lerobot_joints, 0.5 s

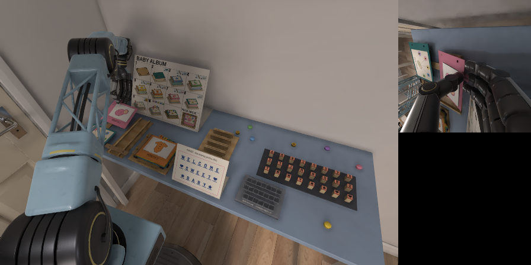R joints -28 72 5 42 11 90 33, 741 464 865, -47 4 -88, 88 -9 -47, 4, tips 0 -13 175, 30 8 178, 0 14 181, -30 6 178. Torso joints 506. Base. Camera 51 -281 1540, 63 26 -73, 34 -94 -4
{"j1.pos": -27.6, "j2.pos": 72.4, "j3.pos": 4.6, "j4.pos": 41.6, "j5.pos": 11.1, "j6.pos": 89.5, "j7.pos": 33.2, "grip.pos": 3, "thumb_x.pos": 0.0, "thumb_y.pos": -13.5, "thumb_z.pos": 174.8, "index_x.pos": 30.3, "index_y.pos": 8.4, "index_z.pos": 177.5, "middle_x.pos": 0.0, "middle_y.pos": 13.8, "middle_z.pos": 181.4, "ring_x.pos": -30.3, "ring_y.pos": 6.3, "ring_z.pos": 177.7, "t1.pos": 506.0, "forward.pos": 0.0, "left.pos": 0.0, "turn_left.pos": 0.0}

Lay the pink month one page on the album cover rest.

{"j1.pos": -28.4, "j2.pos": 67.1, "j3.pos": 3.6, "j4.pos": 48.8, "j5.pos": 10.0, "j6.pos": 83.3, "j7.pos": 33.1, "grip.pos": 13, "thumb_x.pos": 0.0, "thumb_y.pos": -23.9, "thumb_z.pos": 175.4, "index_x.pos": 30.3, "index_y.pos": 18.1, "index_z.pos": 178.0, "middle_x.pos": 0.0, "middle_y.pos": 23.4, "middle_z.pos": 179.0, "ring_x.pos": -30.3, "ring_y.pos": 18.2, "ring_z.pos": 178.4, "t1.pos": 506.2, "forward.pos": -0.2, "left.pos": 0.0, "turn_left.pos": 0.0}
